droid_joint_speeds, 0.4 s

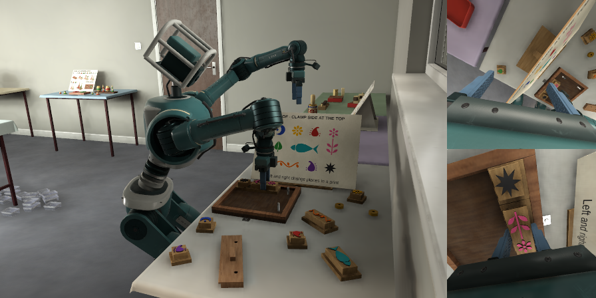R joints 107 19 -115 115 -82 66 111, 350 -34 39, 0 0 -100, 34 94 0, 39. L joints 127 33 -104 72 -63 106 -140, 503 211 325, 0 0 -100, 0 -100 0, 110. Torso joints 258. Base. Camera 265 -1355 580, -5 96 -29, 100 4 -4

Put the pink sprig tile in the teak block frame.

[0.00, 0.00, 0.00, 0.01, -0.01, -0.01, 0.01, 0.51, 0.00, 0.00, 0.00, 0.00, 0.00, 0.00, 0.00, 0.00, 0.000, 0.000, 0.000, 0.000]
